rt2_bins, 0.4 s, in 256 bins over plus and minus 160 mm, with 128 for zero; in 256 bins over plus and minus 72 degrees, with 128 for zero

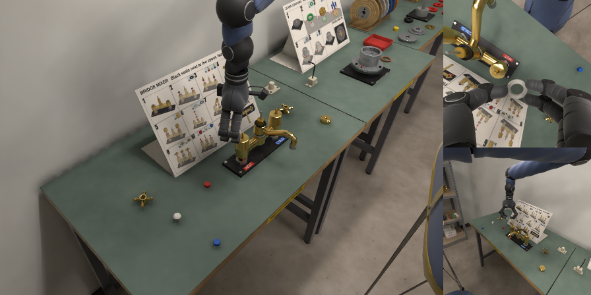R 644 -187 180, 1 1 -100, -24 97 1, 29, tips 0 -27 159, 15 23 160, -15 24 160. Camera 313 507 844, 34 -64 -69, -88 -47 0

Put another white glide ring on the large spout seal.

0 114 57 141 128 128 128 232 128 128 128 128 128 128 128 128 128
